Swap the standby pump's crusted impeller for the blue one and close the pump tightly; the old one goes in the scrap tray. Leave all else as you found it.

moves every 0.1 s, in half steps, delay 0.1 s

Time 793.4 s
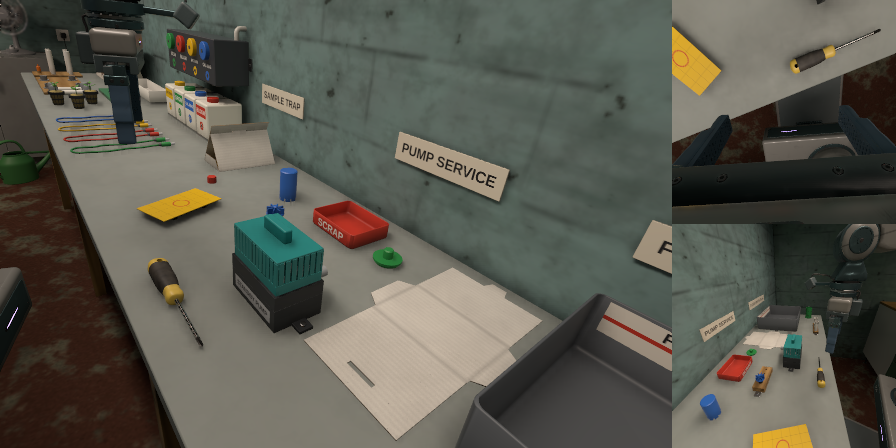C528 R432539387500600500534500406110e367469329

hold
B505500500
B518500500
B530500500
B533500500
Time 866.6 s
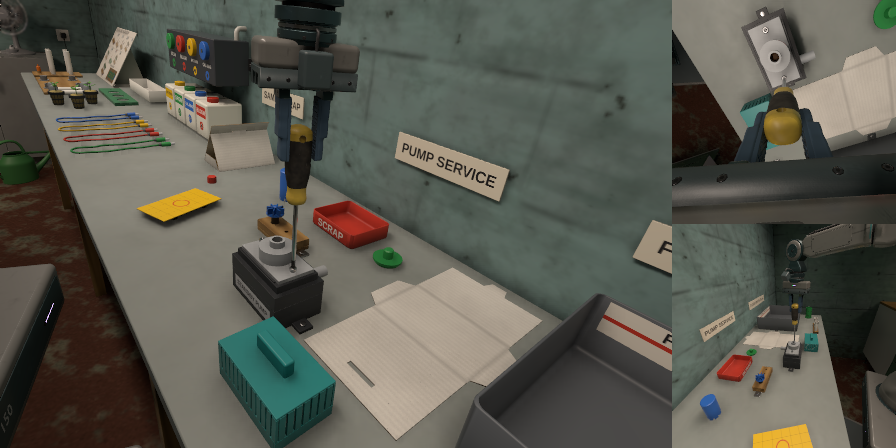C528 R494536364500600499583500556031e409474340

R500504500500380500500
R500504500500380500500
R500504500500388500500
R502504501500428500500
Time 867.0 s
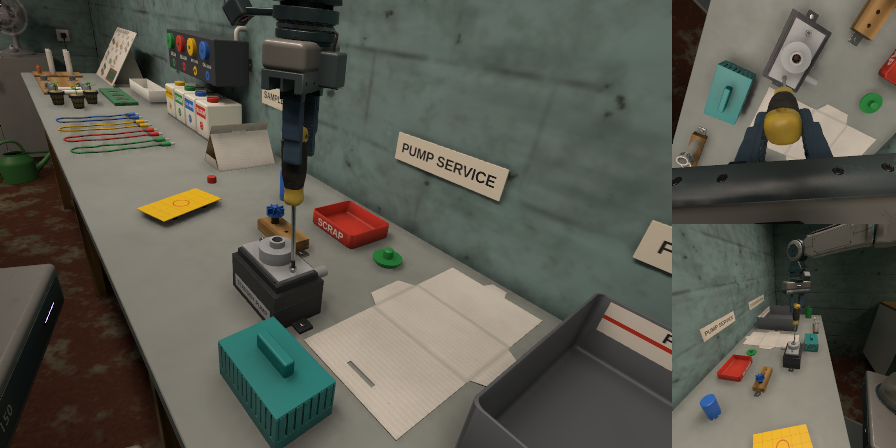C528 R494536364501600500514500599031e409474338

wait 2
R500504500500498500500
hold
R501500498
R501496498500506500500
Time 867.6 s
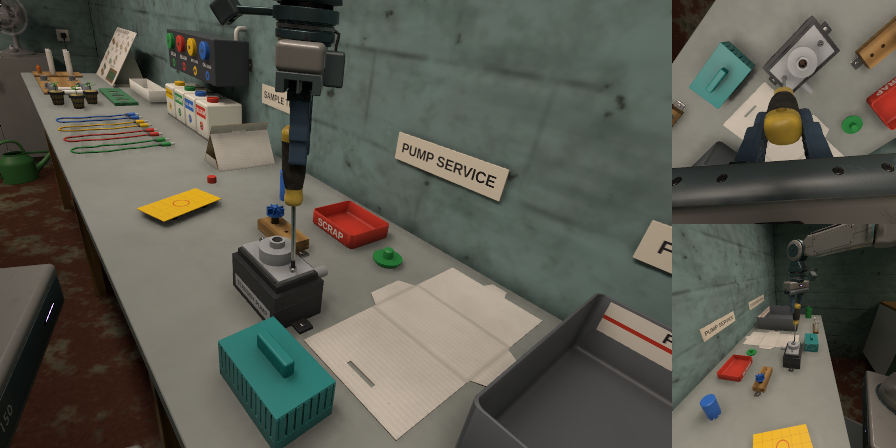C528 R494536364501600500502500600031e409474338

R501494498500546500500
R500496500498590499500
R499498502500612500500
R500500500500616500500
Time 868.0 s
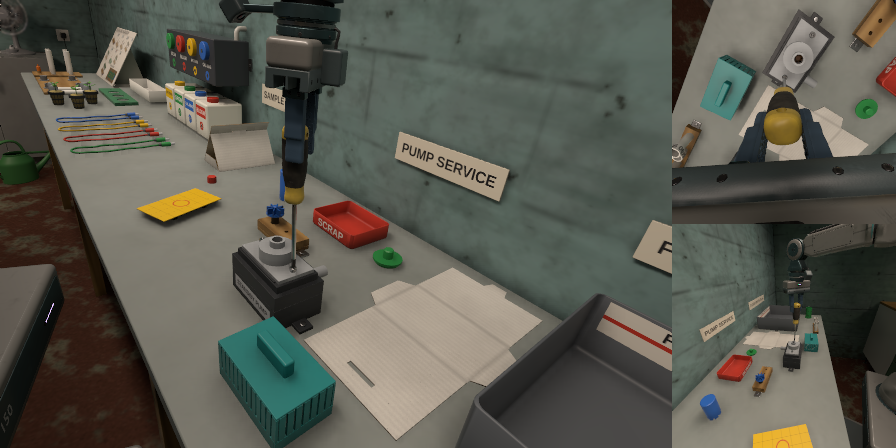C528 R494536364501600499544500590031e409474339

R500500500500616500500
R500500500500616500500
R500500500500616500500
R500500500499616502500
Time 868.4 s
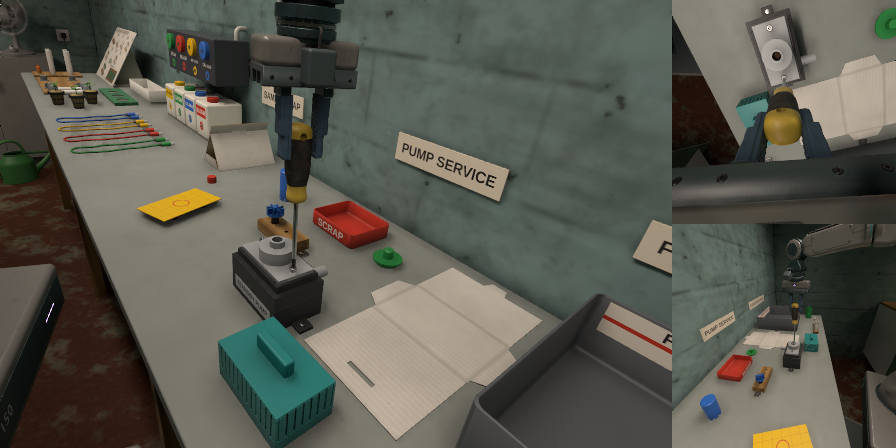C528 R494536364500600499597500526031e409474341

R500500500499616502500
R500500500500616500500
R498498499500616500500
R498498499500618500500
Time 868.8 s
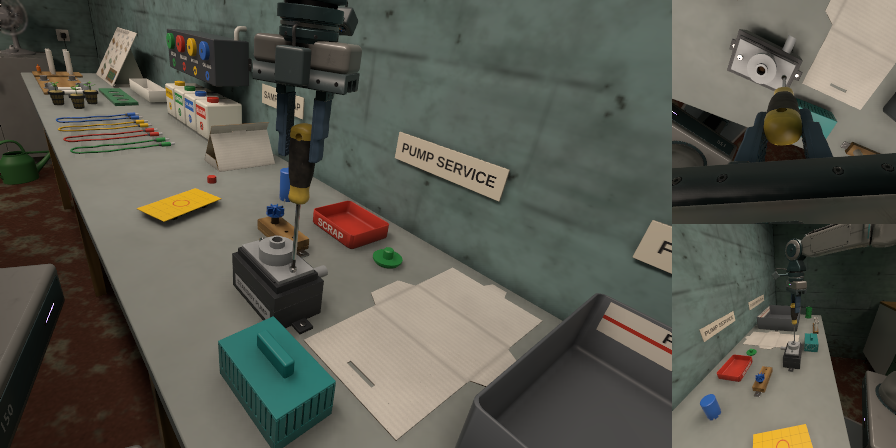C528 R494536364499600499583500444031e409475342

R500500500500618500500
R500500500500616500500
R500498500500616500500
R500500500500616500500
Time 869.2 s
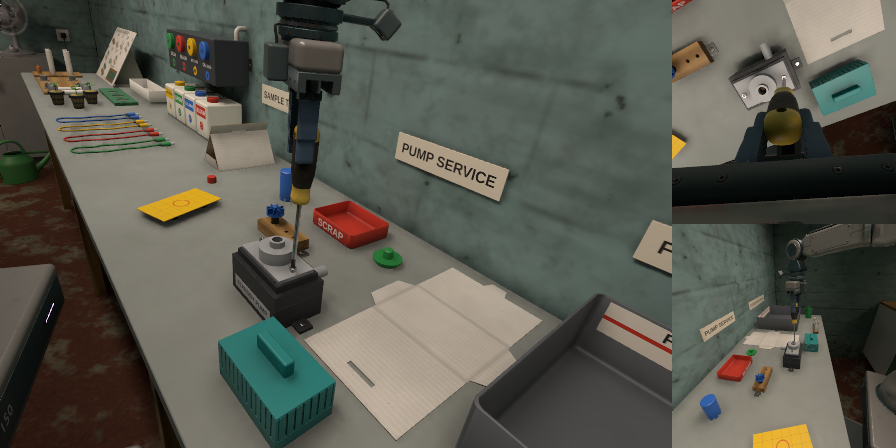C528 R494536364499600500512501401031e409475344

R500500500500616500500
R500500500500616500500
R500498500500618500500
R500498500500618500500
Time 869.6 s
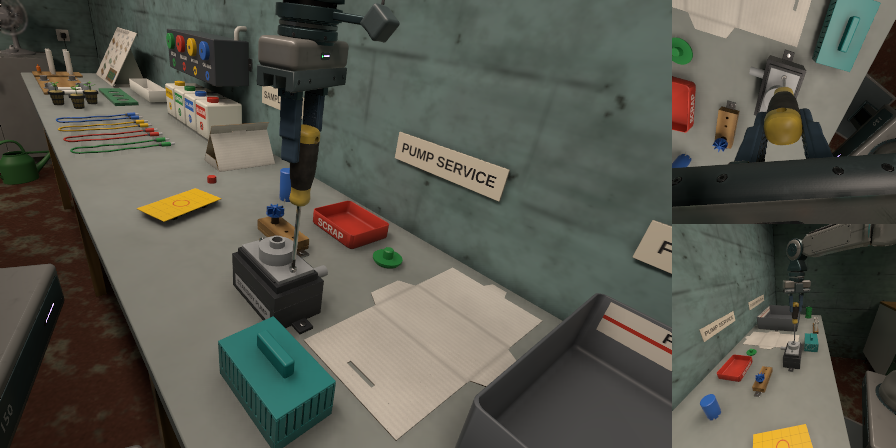C528 R494536364499600501433501426031e408474345

R500500500500616500500e494502515
R500502500500608500500
R499504502500568500500
R501506498500518500500
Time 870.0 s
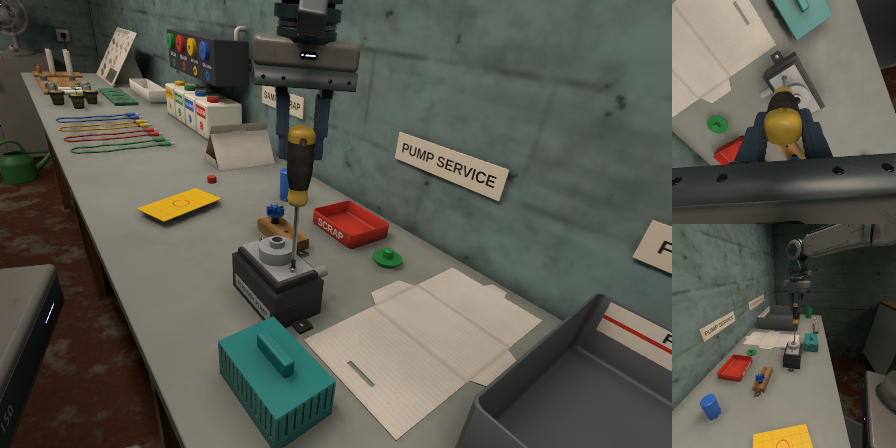C528 R494536364500600501400500496031e407475347

R501506498500458500500
R500504500500410500500
R500504500500386500500
R500504500500382500500
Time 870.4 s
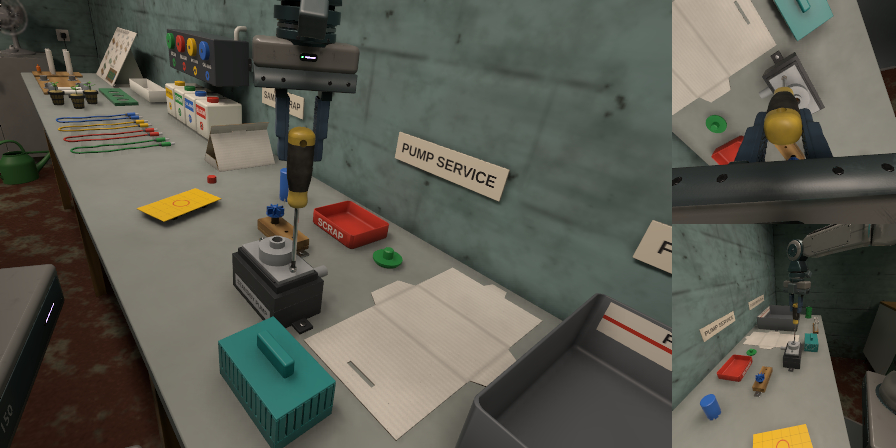C528 R494536364500600501409501459031e408475346

R500504500500382500500
R500504500500380500500
R500504500500380500500
R500504500500382500500
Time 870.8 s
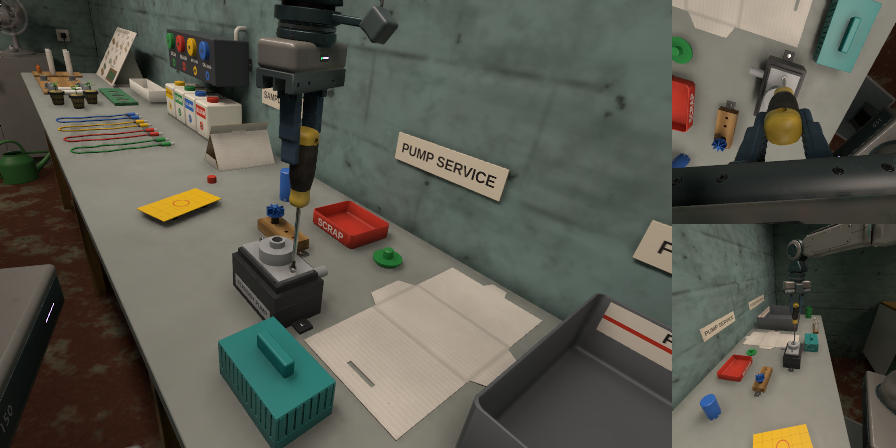C528 R494536364500600501471501404031e408475344

R500504500500382500500
R502504501500380500500
R502504501500380500500
R500504500500380500500
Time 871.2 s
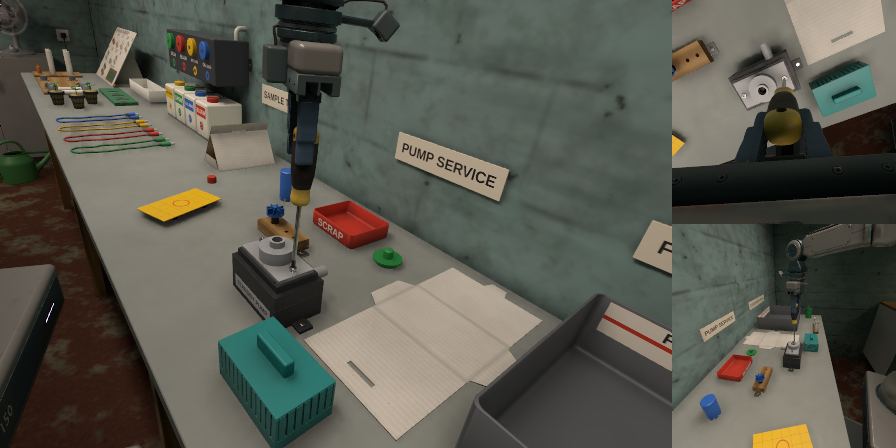C528 R494536364499600500553500415031e409475343

R500504500500382500500
R500504500500382500500
R501504498500380500500
R501504498500380500500
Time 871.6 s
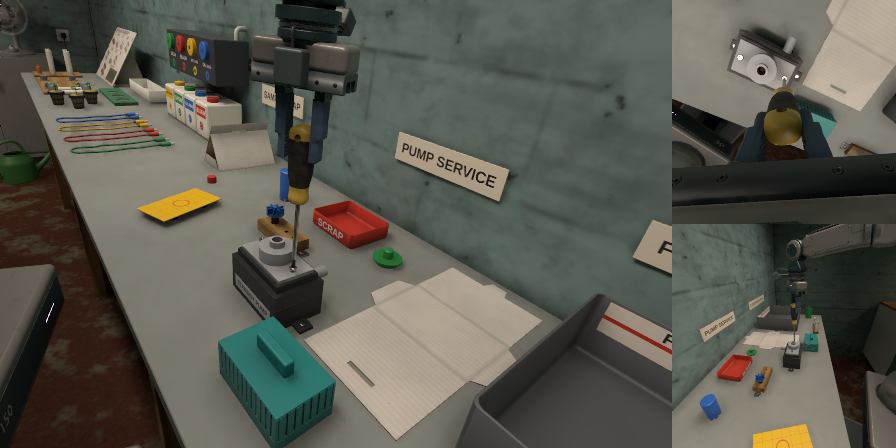C528 R494536364500600499599500485031e409475341

R500504500500382500500
R500504500500382500500
R500504500500380500500
R500504500500380500500
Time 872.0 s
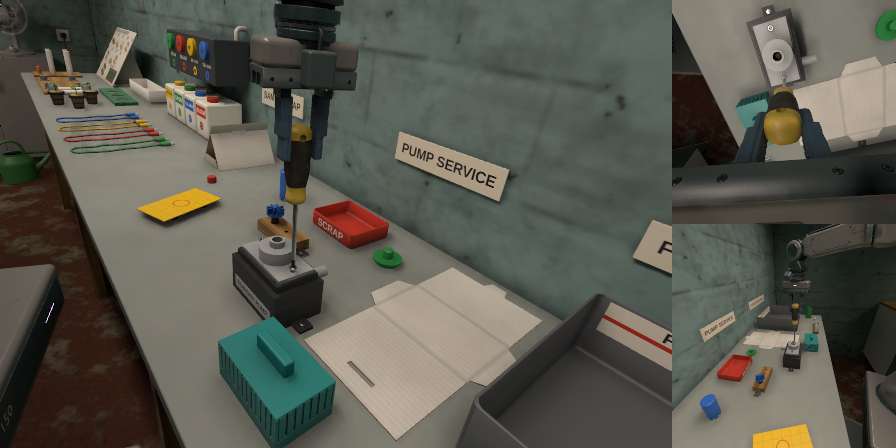C528 R494536364501600499576500565031e409474340

R500504500500382500500
R500504500500390500500
R502504501500428500500
R502504501500470500500
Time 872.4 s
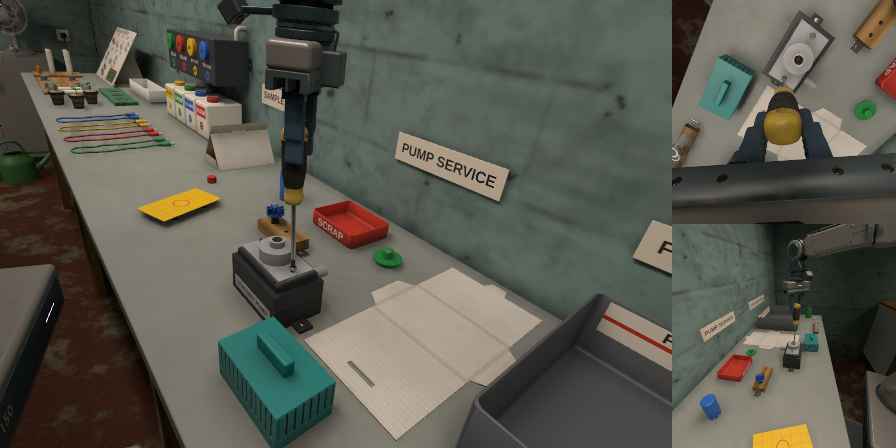C528 R494536364501600500507500600031e409474338

hold
hold
R500500500
R500496500500506500500
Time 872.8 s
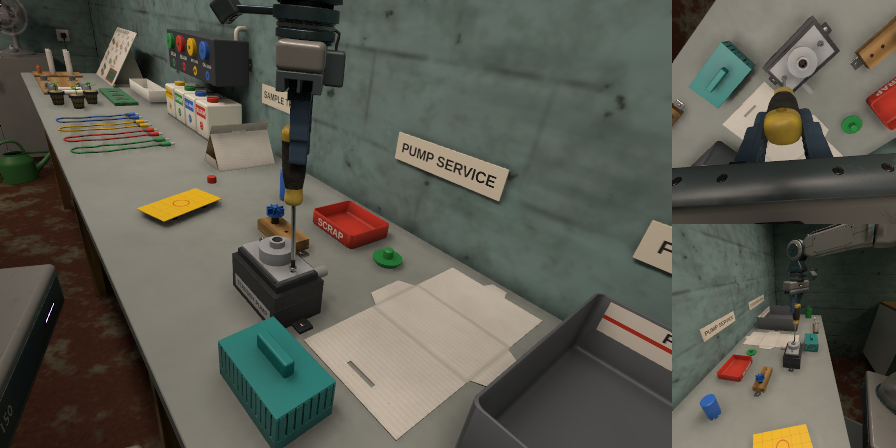C528 R494536364501600500502500600031e409474338

R500494500500542500500
R500496500500582500500
R500498500500602500500
R501500498500606500500
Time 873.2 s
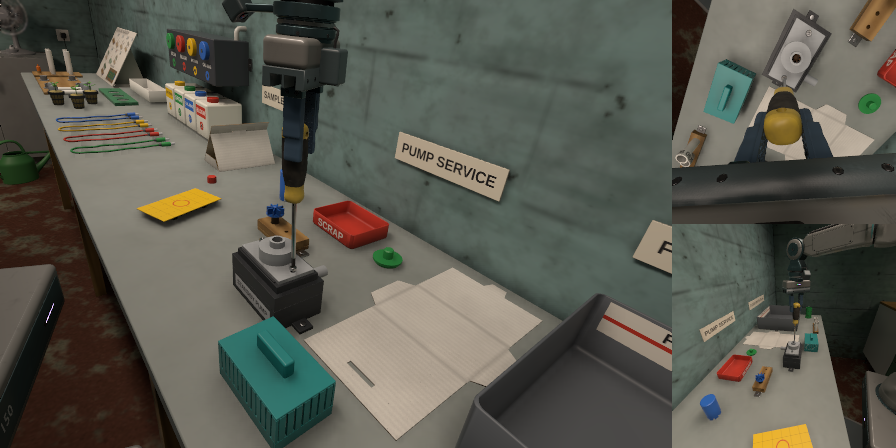C528 R494535364501600499549500587031e409474339

R500500500500608500500
R500500500499608502500
R500500500499606502500
R500500500500598500500
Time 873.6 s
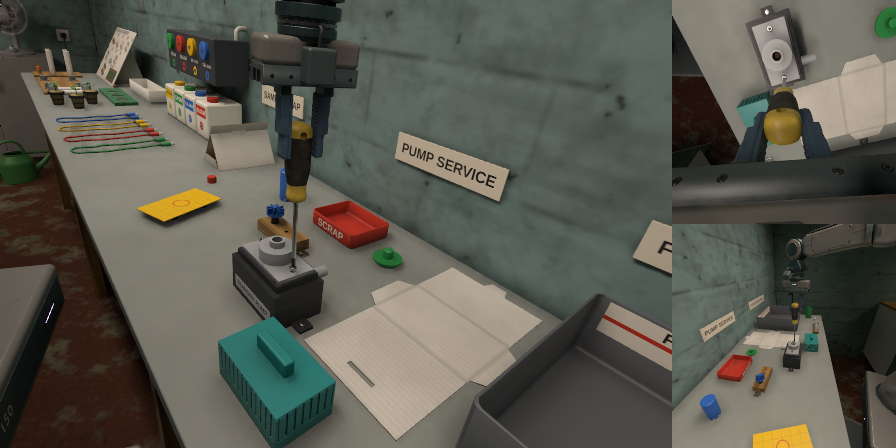C528 R494535364500600499596501527031e410475341

R498504499500564500500
R498506499500518500500
R500506500500464500500
R500504500500422500500
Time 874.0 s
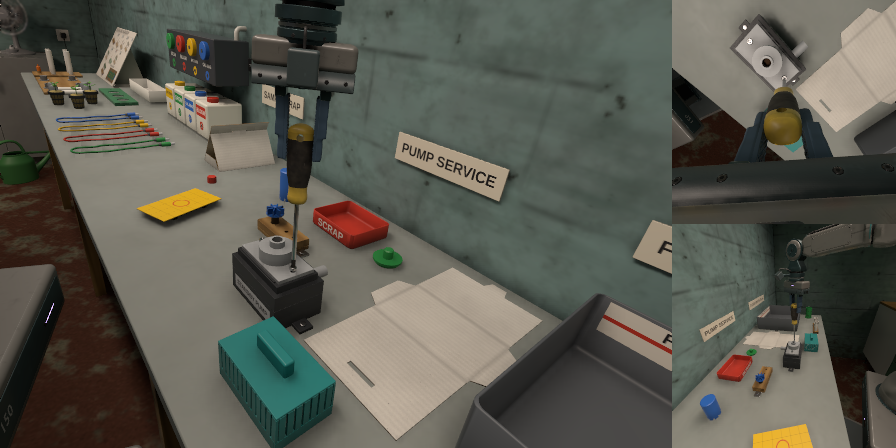C528 R494536364500600499600500510031e409475341

R500504500500402500500
R501504498500398500500
R501504498500398500500
R500504500500398500500
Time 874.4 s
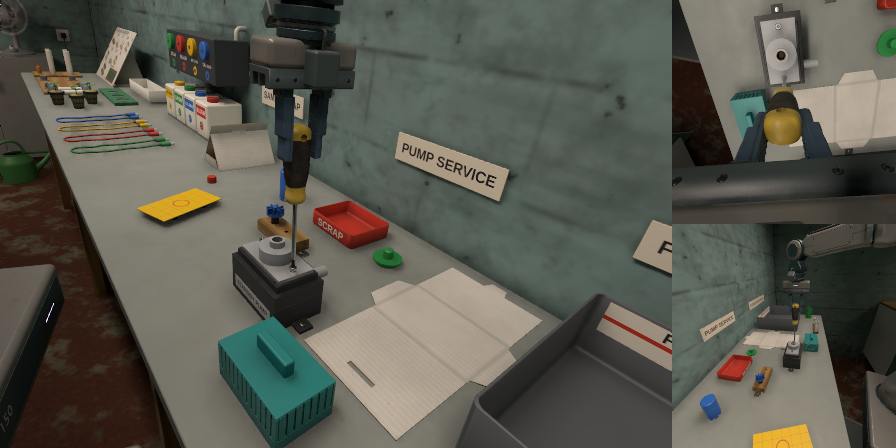C528 R494536364501600499569500573031e409474339

R500504500500398500500
R502504501500404500500
R502504501500438500500
hold
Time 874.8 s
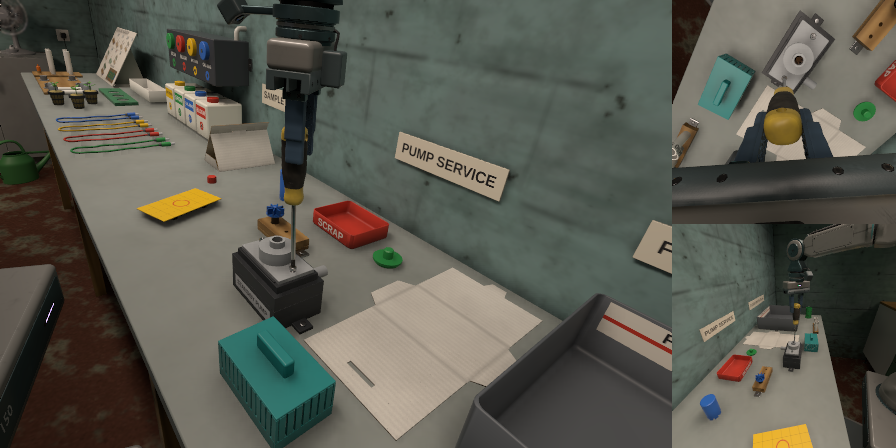C528 R494536364501600500514500599031e409474338

R500504500500494500500
hold
hold
R500484500500512500500
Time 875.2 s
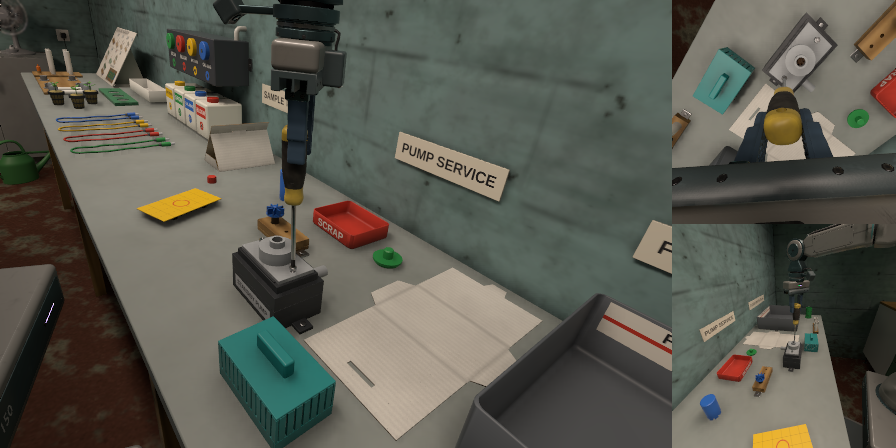C528 R494536364501600500512500599031e409474338

R500466500500528500500
R498450508500554500500
R493448519500574500500
R483466545499576502500
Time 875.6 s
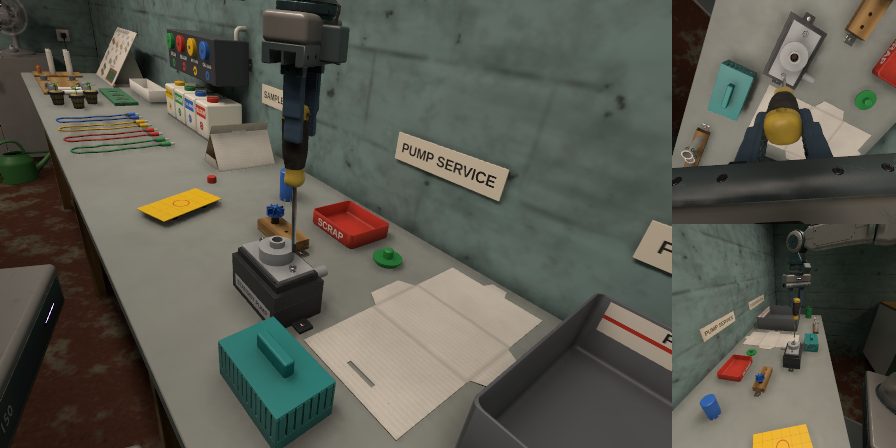C528 R493527366501600500546500589031e409474339

R472488572499570502500
R463506594500572500500
R458514603500578500500
R457518605500580500500
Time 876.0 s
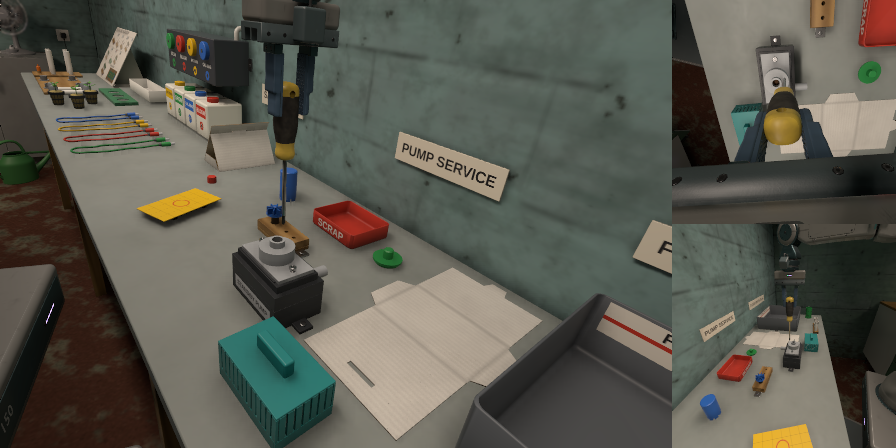C528 R486527384500600499586500552031e408475344

R457522605500580500500
R457524605500582500500
R458524603503582499500
R458524603503580499500
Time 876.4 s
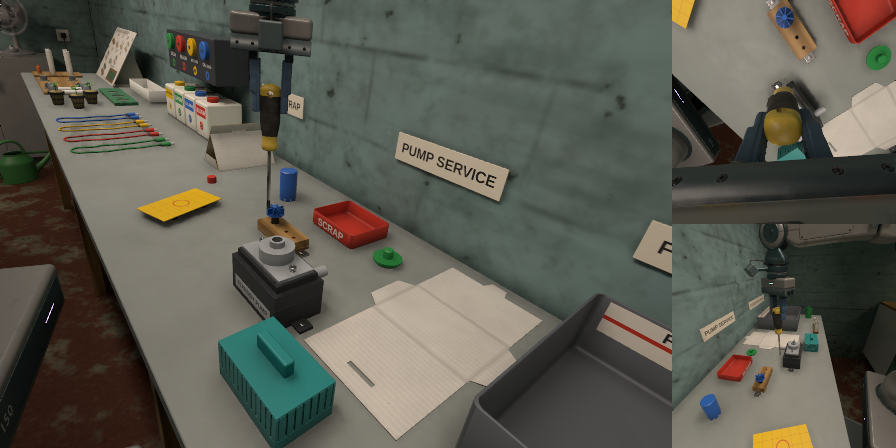C528 R477532406500600499600500495031e408476352

R460528597502578501500
R470542575500574500500
R481560549500568500500
R491574523500560500500e496504523
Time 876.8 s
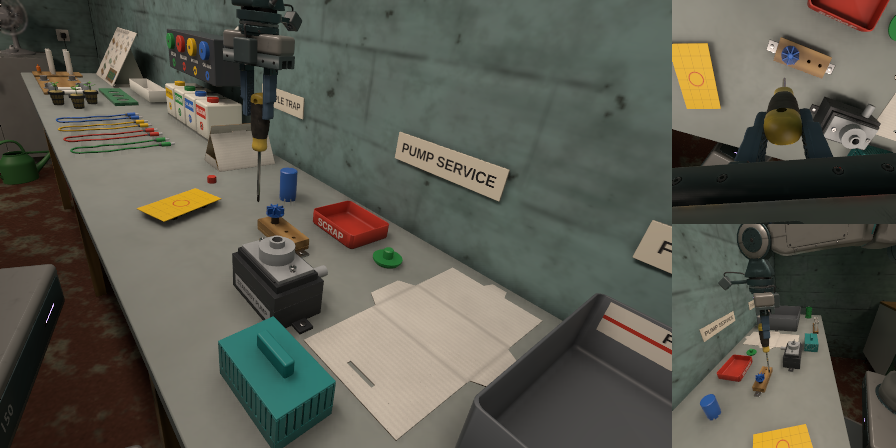C528 R470541423500600499583500444031e409478360

R496580507500552500500
R498572499500538500500
R501558498500524500500
R501532498
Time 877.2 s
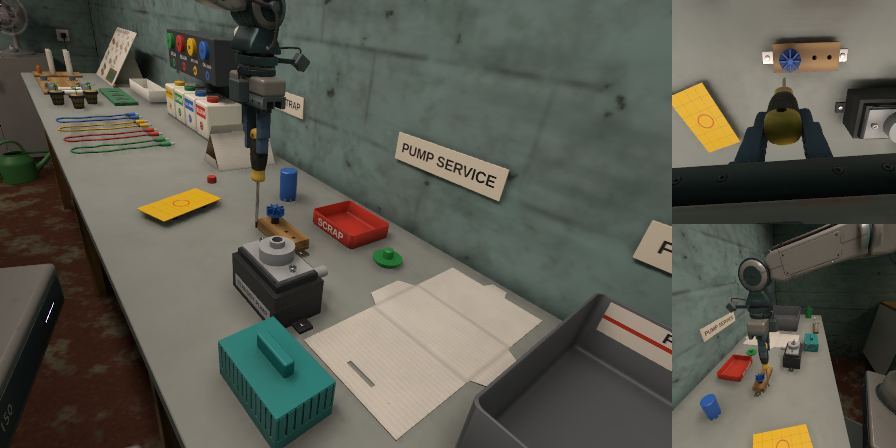C528 R470556424500600499563500423031e409479363

R500510500
hold
R500502500500500500500
R497502498500500500508
R481506484
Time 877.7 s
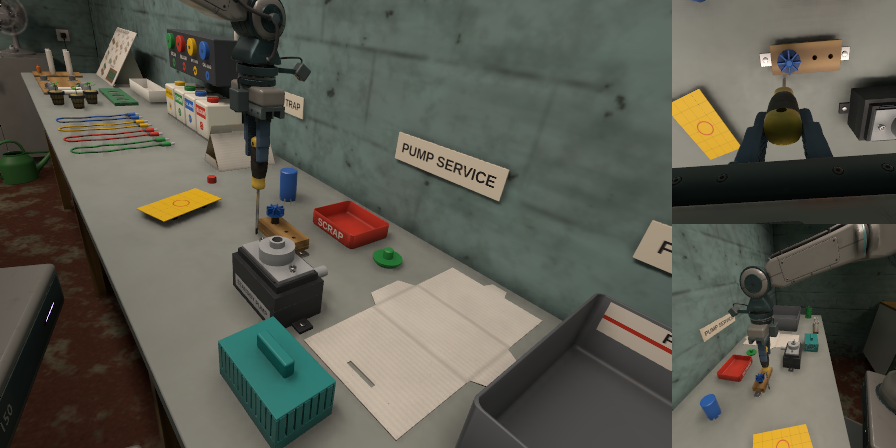C528 R470557424500600500563500422031e409479363

R463510469
R444520453499500502500
R433530447
R428544444
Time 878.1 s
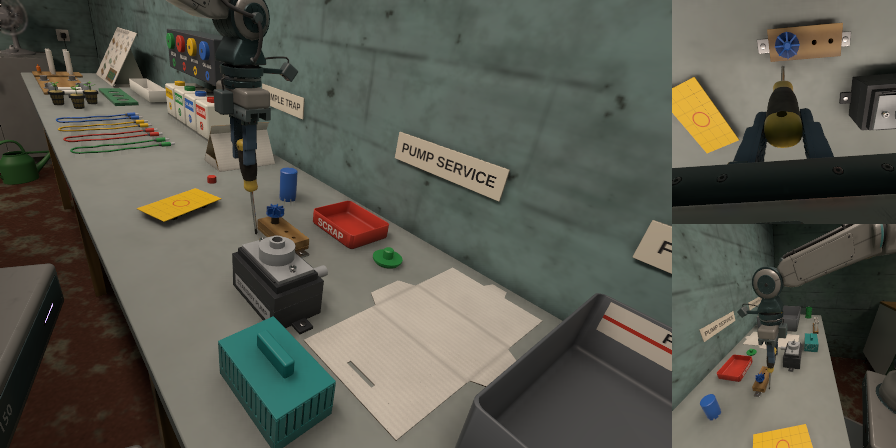C528 R461559417501600501562500422032e401474355

R428556444
R433568447
R440568451
R448572458
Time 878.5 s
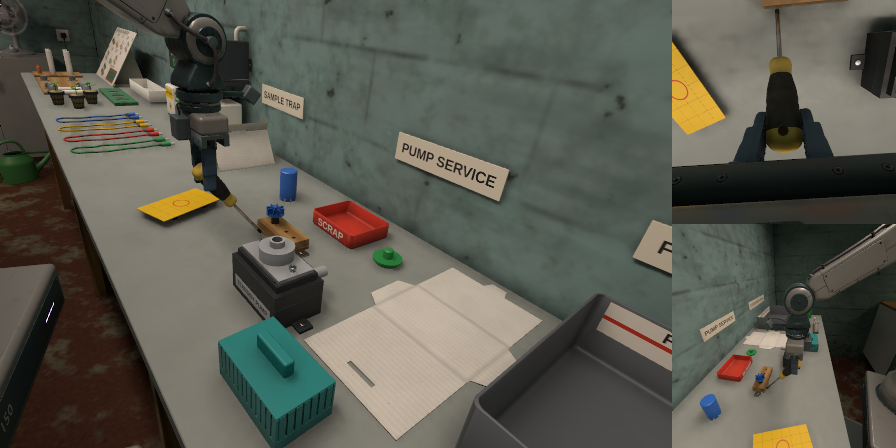C528 R447571405500600500562500422032e393471347

R456578465
R463580472
R474578478
R483566485
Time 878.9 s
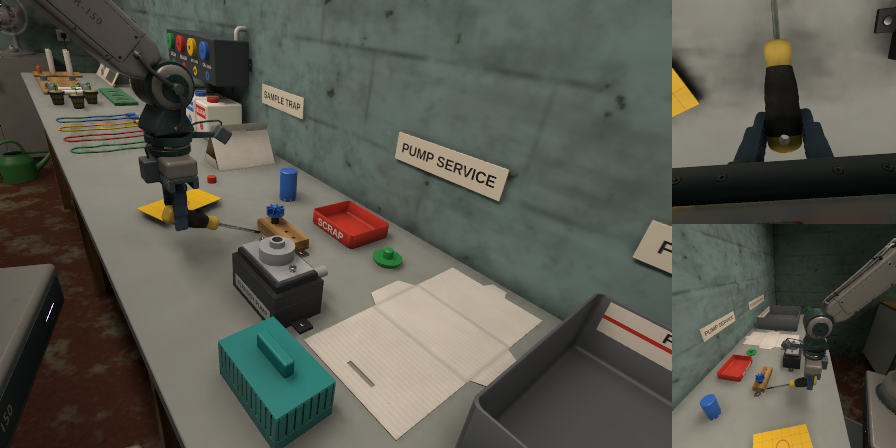C528 R438587398500600500562500422032e394472349

R489552491
R494534494
R497518498
hold
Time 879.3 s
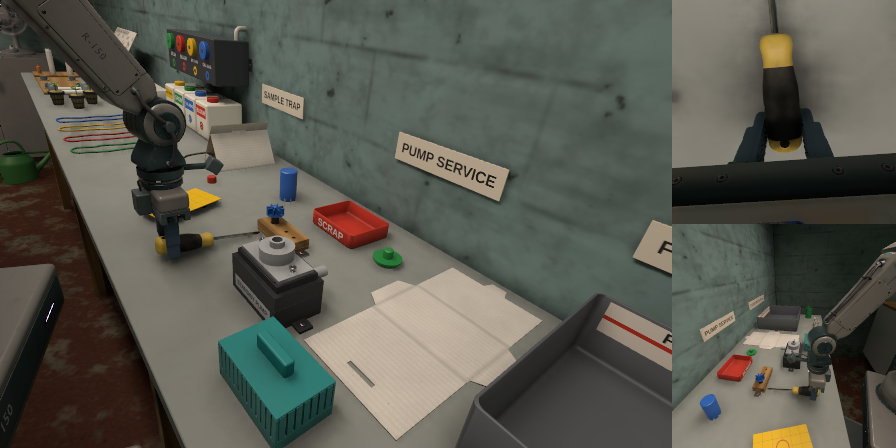C528 R436597397500600500562500422032e398473353

hold
hold
R501500498500500500518
hold
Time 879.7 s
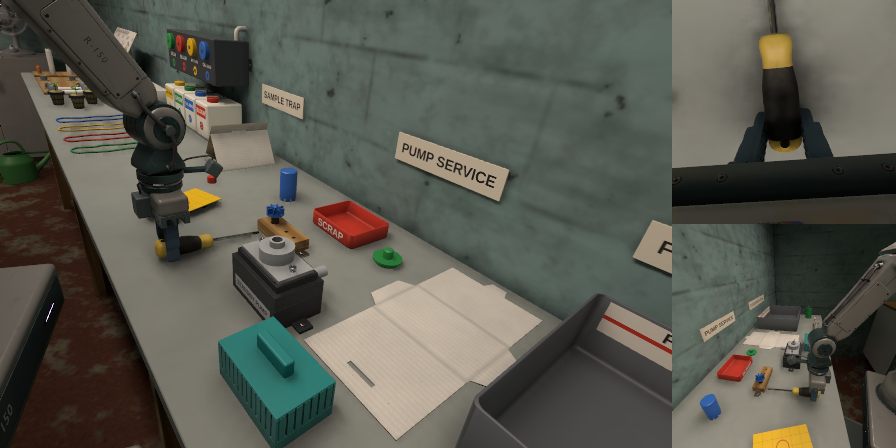C528 R436598397500600500562500422049e398473353

R500500500
hold
R500482500
R500450500
